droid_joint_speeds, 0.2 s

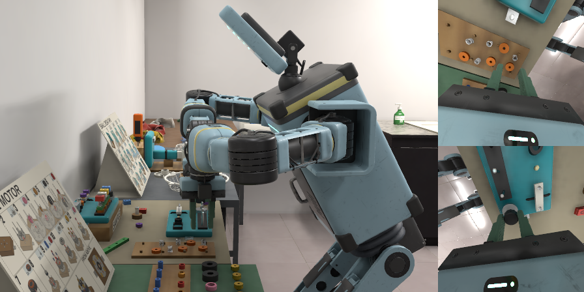R joints 125 29 -102 125 88 -80 7, 378 -85 867, 1 0 -100, 100 -3 1, 28. L joints 118 52 -94 131 86 -87 -3, 385 199 873, 0 0 -100, -99 -13 0, 34. Torso joints 376. Base. Camera 446 1525 1297, -8 -98 -16, -100 7 2

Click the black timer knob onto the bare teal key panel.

[-0.02, 0.01, -0.01, 0.00, -0.03, 0.01, -0.01, 0.84, 0.01, 0.00, 0.00, 0.00, 0.01, 0.00, 0.00, 0.69, -0.002, 0.000, 0.000, 0.00]
